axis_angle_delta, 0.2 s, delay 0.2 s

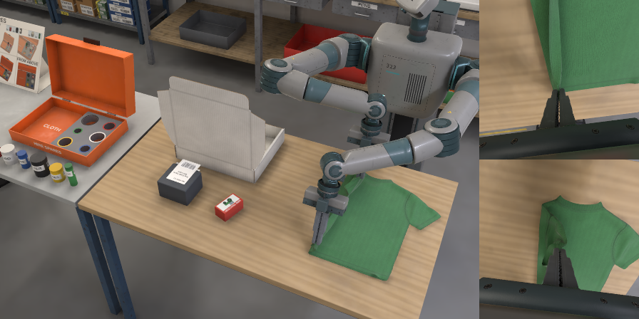R 496 -33 897, 20 0 -98, 0 100 0, 2. L 795 -77 848, 34 0 -94, 0 100 0, 4. Base. Camera 1887 245 2183, -66 -36 -66, -45 89 -3

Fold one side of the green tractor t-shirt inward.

right position: -0.1 3.8 -3.0; rotation: 0.01 -1.00 -0.02 1.8; gripper: 0.0
left position: 0.0 1.1 -0.8; gripper: 0.0
base: 0.0 0.0 0.0
